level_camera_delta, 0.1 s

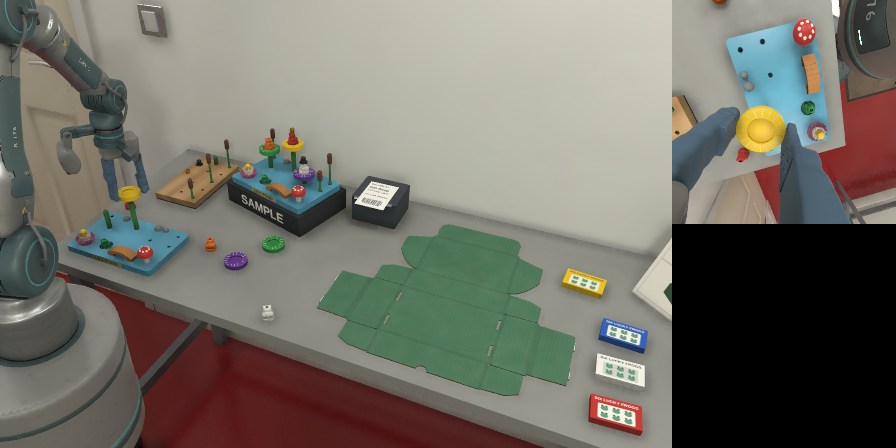R -529 773 1230, -8 100 -6, -82 -10 -56, 54. Base. Camera 901, 0 57 82, 100 1 0

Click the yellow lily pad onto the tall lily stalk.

R499513501500500500490 B500500500
